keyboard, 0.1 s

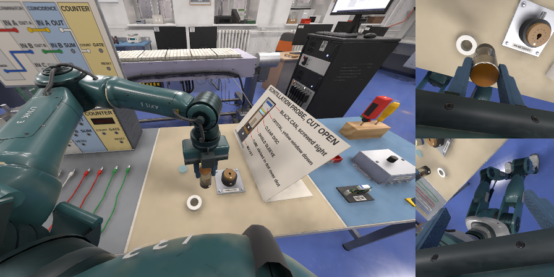R 355 227 63, -51 85 15, 76 52 -38, 110. L -7 349 247, -1 100 0, 98 1 18, 37. Base. Head 18 41. Camera 502, 0 66 75, 100 0 0

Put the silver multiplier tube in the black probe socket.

L> d18 r3 w13 e8 x6
